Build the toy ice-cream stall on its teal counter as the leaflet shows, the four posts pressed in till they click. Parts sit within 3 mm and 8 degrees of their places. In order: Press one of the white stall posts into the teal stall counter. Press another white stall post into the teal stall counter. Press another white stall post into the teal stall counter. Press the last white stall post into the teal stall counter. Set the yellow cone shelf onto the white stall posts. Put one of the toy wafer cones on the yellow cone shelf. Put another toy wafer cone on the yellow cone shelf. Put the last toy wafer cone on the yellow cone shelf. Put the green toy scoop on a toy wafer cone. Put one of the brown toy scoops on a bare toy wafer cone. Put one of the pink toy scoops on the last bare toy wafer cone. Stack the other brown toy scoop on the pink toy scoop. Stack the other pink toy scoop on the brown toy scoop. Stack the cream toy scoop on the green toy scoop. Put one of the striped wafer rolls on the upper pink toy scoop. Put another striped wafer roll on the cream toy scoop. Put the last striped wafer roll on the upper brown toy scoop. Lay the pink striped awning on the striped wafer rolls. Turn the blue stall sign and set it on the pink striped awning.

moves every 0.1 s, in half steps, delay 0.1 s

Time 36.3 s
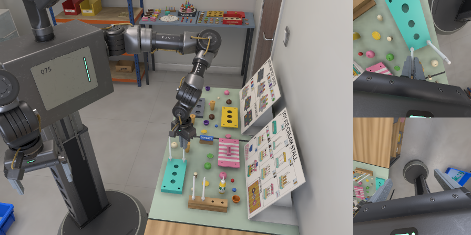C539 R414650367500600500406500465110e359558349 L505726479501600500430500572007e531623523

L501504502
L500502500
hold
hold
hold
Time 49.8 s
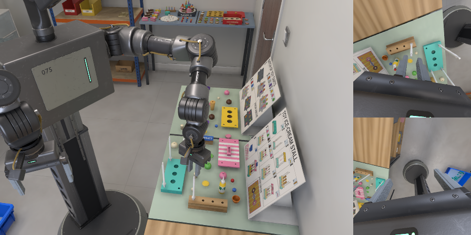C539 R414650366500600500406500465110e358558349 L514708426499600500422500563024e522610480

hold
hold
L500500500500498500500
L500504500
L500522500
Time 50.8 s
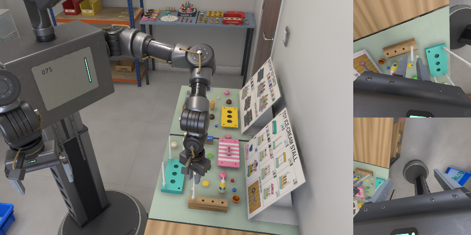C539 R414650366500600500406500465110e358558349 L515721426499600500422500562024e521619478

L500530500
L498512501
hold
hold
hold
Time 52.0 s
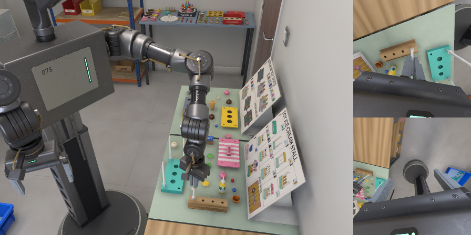C539 R414650366500600500406500465110e358558349 L515727426500600500422500562007e520624477

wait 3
L498488501
L498468501e503470503
L499448502
L495438506
L480450518
L464472533
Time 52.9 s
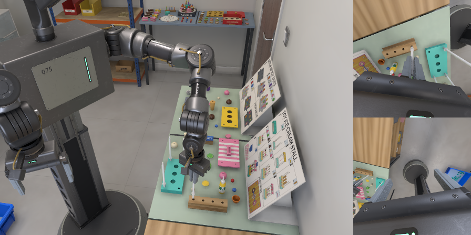C539 R414650366500600500406500465110e359557349 L514719427500600500422500562007e522618479

L448494549
L438508560
L442518557
L457526540e505516509
Re499500502 L477526521
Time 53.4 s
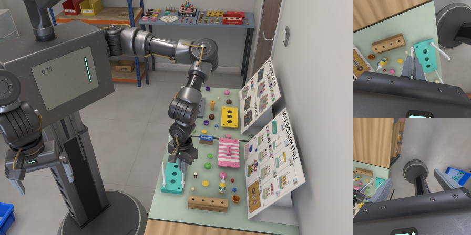C539 R414650367500600500406500465110e359557349 L502717438500600500422500562007e525617486

hold
hold
hold
hold
L499508502
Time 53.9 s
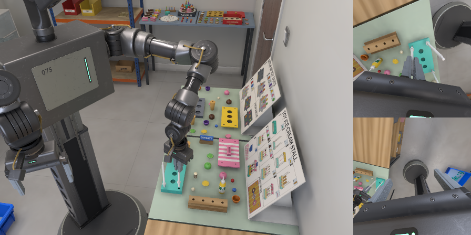C539 R414650366500600500406500465110e358557349 L500720441500600500422500562007e525618486

L498516501
L498518501
L500514500
L500512500
L500512500
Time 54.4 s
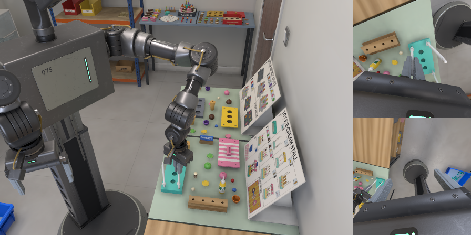C539 R414650366500600500406500465110e358557349 L499723441500600500422500562007e524621486

hold
hold
hold
L500508500
L500514500
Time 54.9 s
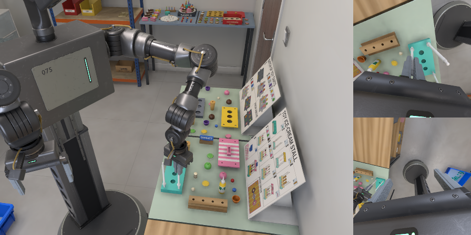C539 R414650366500600500406500465110e358557349 L499725441500600500422500562007e524622485

L500518500
L500516500
L500520500
L500520500
L500522500
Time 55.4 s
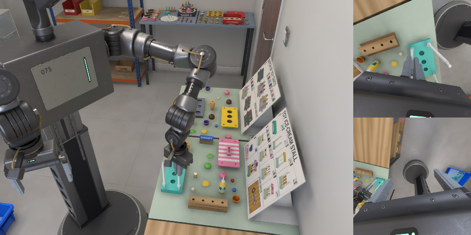C539 R414650367500600500406500465110e359557349 L499726441500600500422500562007e524623485

L500520500
L500512500
L501504502
L501502502
hold
L500502500
hold
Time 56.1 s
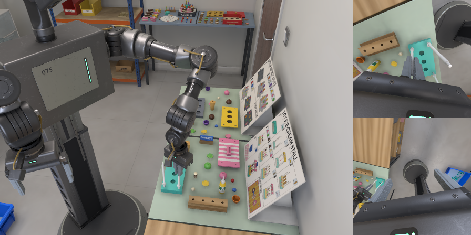C539 R414650366500600500406500466110e358558349 L500726441500600500422500562007e524623486

hold
L500502500500500500540
L500502500500500500540
L500502500500500500540
L500500500500500500540
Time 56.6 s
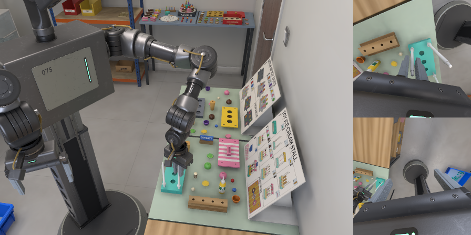C539 R414650366500600500406500466110e358557349 L500726441500600500422500562024e524623485

L500500500500500500540
L498500501500500500540
L498500501500500500540
L500500500500500500540
hold
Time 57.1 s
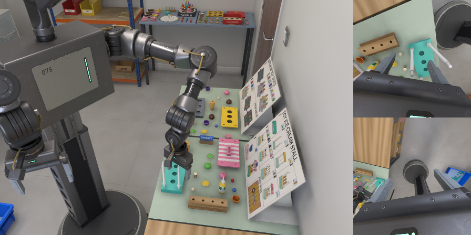C539 R414650366500600500406500465110e358557349 L499726441500600500422500562091e524623485

hold
hold
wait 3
L500486500
L500464500
L500434500
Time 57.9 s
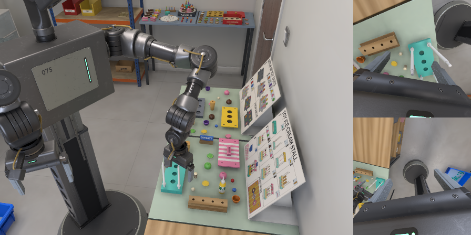C539 R414650366500600500406500465110e358557349 L500725441500600500422500562110e524623485

L501412502
L505410511500498500500
L514432525502496499500
L527462550504494499500e514462548
L541484578505492496500
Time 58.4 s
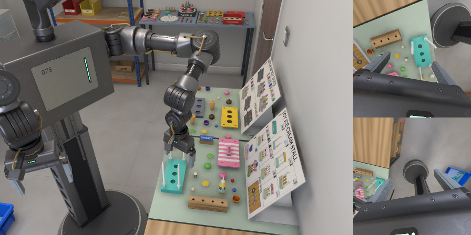C539 R414650366500600500406500465110e358557349 L501707444500600500421500561110e526611490

L554494599505488496500
L559498610505488496500
L560500612507488496500
L558502612507488496500e507496604
L557508610507488496500e502496599
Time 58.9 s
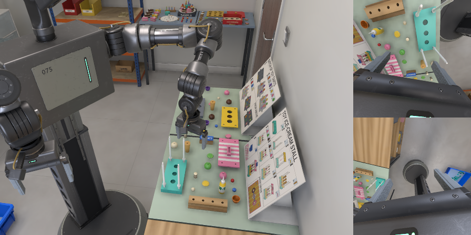C539 R414650367500600500406500465110e358557349 L515706468503600505416500554110e531608512

L556518607505488496500
L556528605507488496500
L556536607508488498500
L556536605508488498500
L556536607507488496500
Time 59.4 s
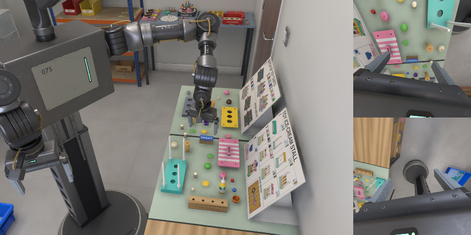C539 R414650366500600500406500466110e359557349 L529711494505599510411500545110e530610536

L556536605507488496500
L556536605505488496500
L555536603505488496500
L556536605507488496500e474530562
L556536605508488498500e476534553
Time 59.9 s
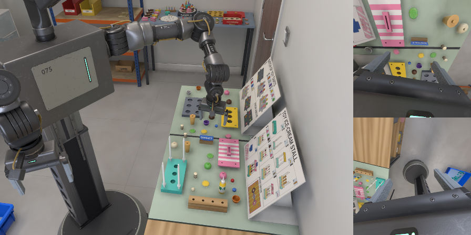C539 R414650366500600500406500465110e359557349 L542720520506599516406500535110e525616554

L556536607508488498500e479524544
L556534605505488496500
L555534603505488496500
L554534605507488496500
L556536605508488498500
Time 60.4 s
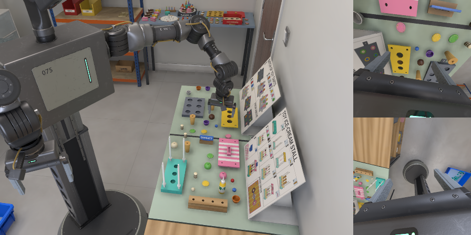C539 R414650367500600500406500465110e358558349 L556729546505597522403500525110e521622564

L555536603508488498500
L555536603508488498500
L551536596506490498500
L545538583505492496500
L531542558503494497500
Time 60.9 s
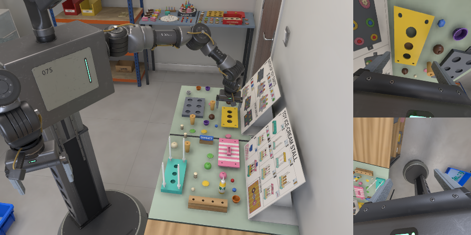C539 R414650367500600500406500465110e358558349 L569738571504596528401499516110e522629561

L517548530
L507540510
L502522499
hold
hold
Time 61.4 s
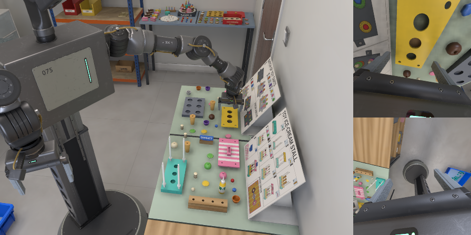C539 R415650366500600500406500465110e358558349 L573747577504596529401500514110e522639554

hold
L502512499
L501522498
L501528498
L502522499
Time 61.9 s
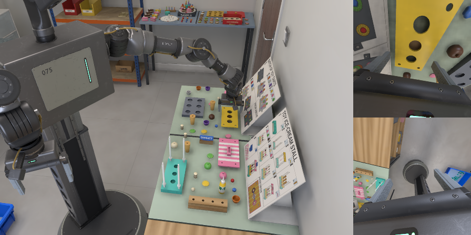C539 R414650367500600500406500465110e358558349 L573749576504596529401500514110e522642552

L500516500
hold
hold
hold
L499500498500500500460
L500500500500500500460
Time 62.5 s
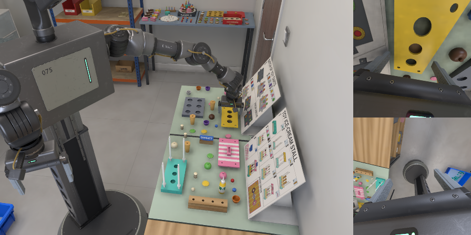C539 R414650367500600500406500465110e358558349 L573752577504596529401500514110e522645550

L500500500500500500460
L500498500500500500460
L499498498500500500490
L500498500500500500490
L500500500500500500490
